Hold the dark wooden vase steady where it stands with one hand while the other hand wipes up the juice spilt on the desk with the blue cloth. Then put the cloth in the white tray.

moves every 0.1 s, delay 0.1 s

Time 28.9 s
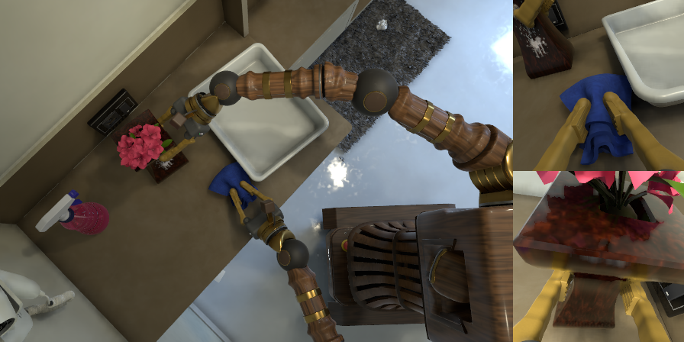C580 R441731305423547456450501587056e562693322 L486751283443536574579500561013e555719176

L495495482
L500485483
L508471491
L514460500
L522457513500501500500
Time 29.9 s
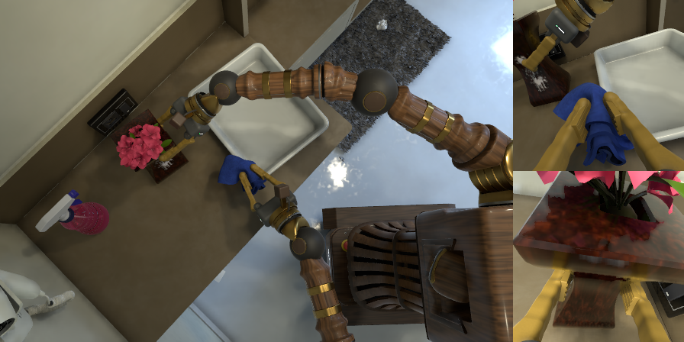C580 R441731305423546456450501587055e562693323 L494732290444534575580500560013e555706179

L533498552504505503500
L527498541
L518500524502502501500
hold
hold
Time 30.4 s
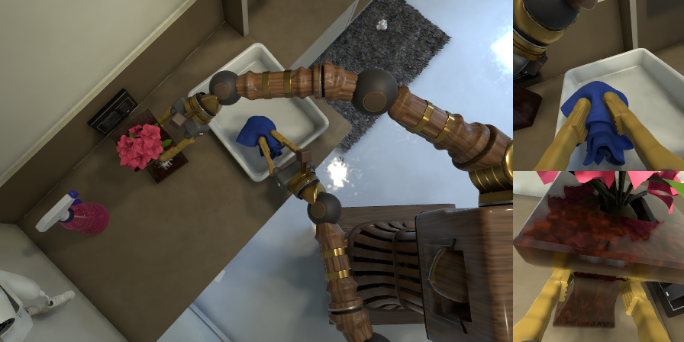C580 R441731305423546456450501587055e562693322 L505731311446528580583500556013e559711194

hold
L503501500500501500500
hold
hold
hold
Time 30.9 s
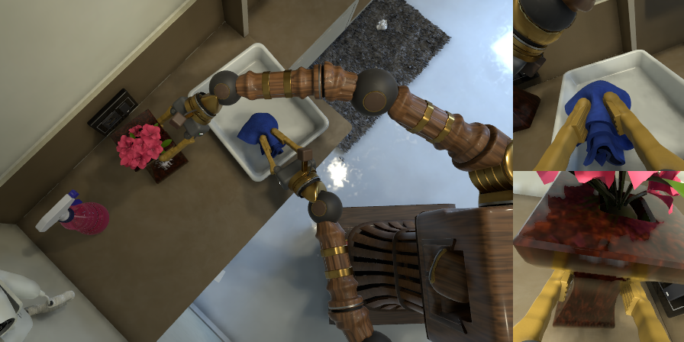C580 R441731305423546456450501587055e562693322 L506731311447527580583500555013e559711195

hold
hold
hold
hold
hold
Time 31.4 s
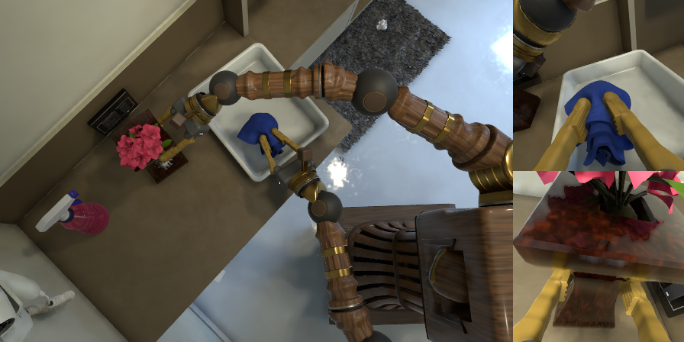C580 R441731305423546456450501587055e562693322 L506731311447527580583500555013e559711195

hold
hold
hold
hold
hold
